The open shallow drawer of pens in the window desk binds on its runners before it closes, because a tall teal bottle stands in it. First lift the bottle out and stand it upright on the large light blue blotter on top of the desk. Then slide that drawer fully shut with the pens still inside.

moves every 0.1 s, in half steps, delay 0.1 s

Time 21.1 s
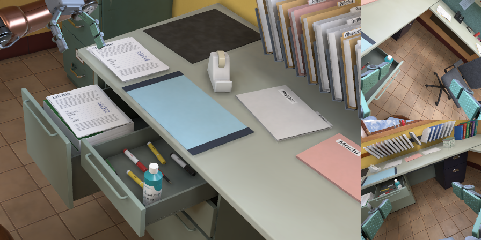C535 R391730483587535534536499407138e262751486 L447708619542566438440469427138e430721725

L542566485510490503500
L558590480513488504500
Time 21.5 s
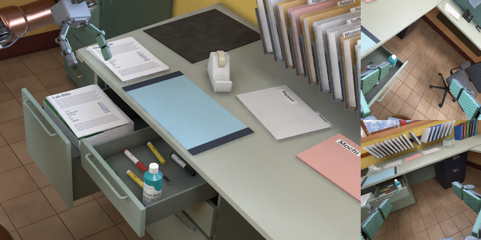C535 R391730483587535534536499407138e262751486 L454719616544570444444473422138e429721725

L576620477519482506460e514458494
L573622478517482505460
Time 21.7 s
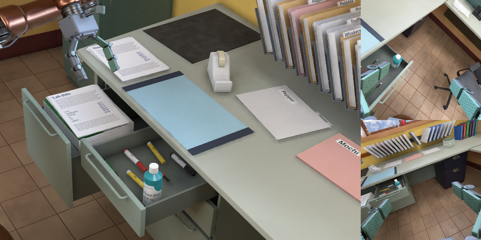C535 R391730483587535534536499407138e262751486 L460729614545574450448476418136e430719725

L570624481517482505460
L568626483517482505460
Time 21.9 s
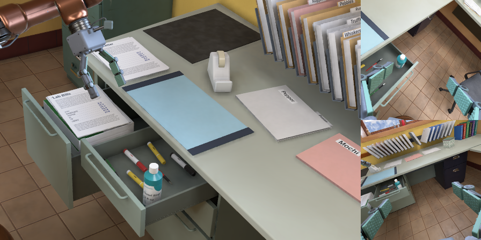C535 R391730483587535534536499407138e262751486 L466739612546577456453480414122e431715724

L567628484519482506500
L565628486520484504500e553434447
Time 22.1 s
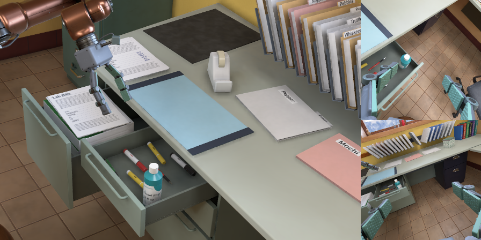C535 R391730483587535534536499407138e262751486 L472749610547580463458483411104e434712721

L562630489520484504500
L557632492520484504500
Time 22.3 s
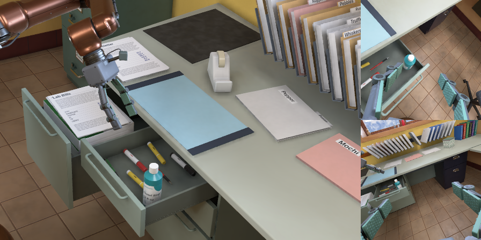C535 R391730483587535534536499407138e262751486 L477760609547583470462488408087e439707717

L554630495517484505500
L549626496517484505500
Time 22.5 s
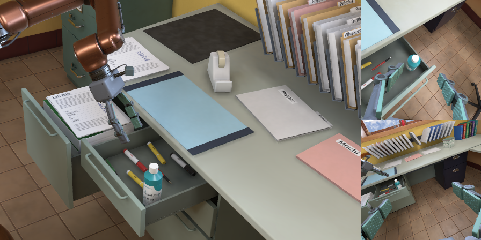C535 R391730483587535534536499407138e262751486 L482771608547585477466493406086e444701711

L542610500513488504500
L533590501510492503500
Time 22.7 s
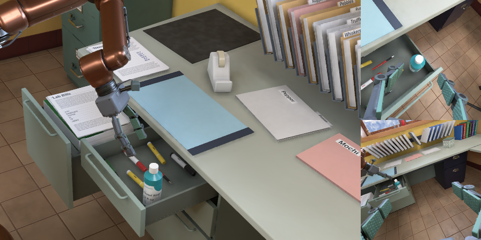C535 R391730483587535534536499407138e262751486 L485779608547586481470496405086e449694702

L522560502
L512532501502498501500
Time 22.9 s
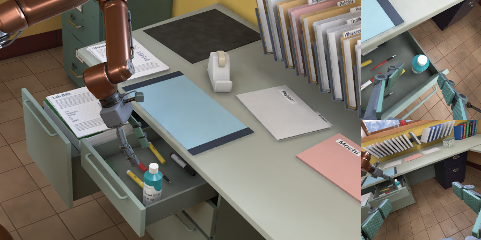C535 R391730483587535534536499407138e262751486 L489789608546588487473500404086e453688693

R499498502
hold
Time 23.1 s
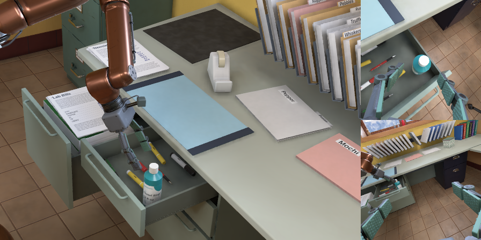C535 R391730483587535534536499407138e262751486 L490792608546588487474500404086e454685688

L498498499
hold
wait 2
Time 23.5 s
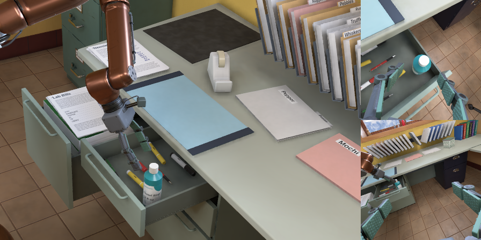C535 R391730483587535534536499407138e262751486 L490792608546588487474500404086e454684688

hold
L498498499
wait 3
